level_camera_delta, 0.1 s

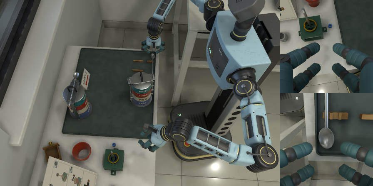R 81 1214 991, 0 100 0, -100 0 2, 33, tips 19 -24 109, 19 25 109, -19 25 110, -19 -25 110. L 25 1023 368, -56 82 13, 23 0 97, 18, tips 18 17 131, 19 -17 131, -19 -17 131, -19 17 131. Base. Camera 1260, 0 87 50, 100 0 0

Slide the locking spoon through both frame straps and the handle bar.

R500505499500500500501t500501500i500500500m500500500r500500500 L500500500500500500501i500499500m500500500r500500500 B500500500
